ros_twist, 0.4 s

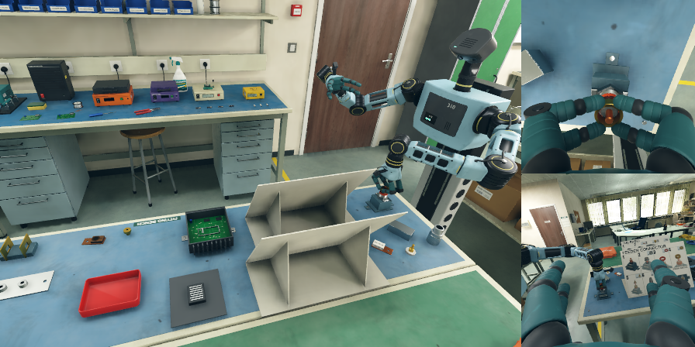R 519 -194 391, 14 99 -7, 98 -15 -13, 112, tips 19 -66 131, 19 66 131, -19 66 131, -19 -66 131. L 487 153 74, 0 1 -100, 1 -100 -1, 8, tips 19 13 107, 19 -11 106, -19 -10 106, -19 12 106. Base. Camera 1333 873 781, -32 -78 -55, -93 35 4

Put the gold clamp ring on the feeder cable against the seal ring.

right_twist: {linear: {x: 0.000, y: 0.000, z: 0.000}, angular: {x: 0.00, y: 0.00, z: 0.00}}
right_gripper: {position: 0.112}
right_thumb: {thumb_x: 0.000, thumb_y: 0.000, thumb_z: 0.000}
right_index: {index_x: 0.000, index_y: 0.000, index_z: 0.000}
right_middle: {middle_x: 0.000, middle_y: 0.000, middle_z: 0.000}
right_ring: {ring_x: 0.000, ring_y: 0.000, ring_z: 0.000}
left_twist: {linear: {x: 0.002, y: 0.000, z: -0.016}, angular: {x: 0.00, y: 0.00, z: 0.00}}
left_gripper: {position: 0.000}
left_thumb: {thumb_x: 0.000, thumb_y: 0.000, thumb_z: 0.000}
left_index: {index_x: 0.000, index_y: 0.000, index_z: 0.000}
left_middle: {middle_x: 0.000, middle_y: 0.000, middle_z: 0.000}
left_ring: {ring_x: 0.000, ring_y: 0.000, ring_z: 0.000}
cmd_vel: {linear: {x: 0.000, y: 0.000}, angular: {z: 0.000}}
